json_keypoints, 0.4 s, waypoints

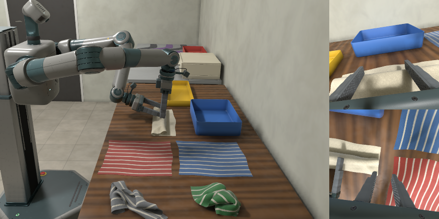R 712 -287 128, -9 0 -100, -1 -100 0, 40. L 718 -73 50, 94 -2 -34, -2 -100 1, 110. Base. Camera 689 -1604 676, 2 93 -37, 100 -1 2
{"right": {"points": [722.5, -286.8, 247.5, 712.2, -257.2, 127.9, 711.5, -317.0, 128.1]}, "left": {"points": [605.0, -70.4, 90.0, 716.8, -137.7, 50.1, 719.1, -7.4, 49.4]}, "base": [0.0, 0.0, 0.000]}

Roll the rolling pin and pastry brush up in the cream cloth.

{"right": {"points": [722.5, -286.7, 247.5, 712.2, -257.2, 127.8, 711.5, -317.0, 128.0]}, "left": {"points": [606.4, -70.2, 85.9, 718.3, -137.5, 45.9, 720.6, -7.3, 45.3]}, "base": [-0.1, 0.0, 0.000]}
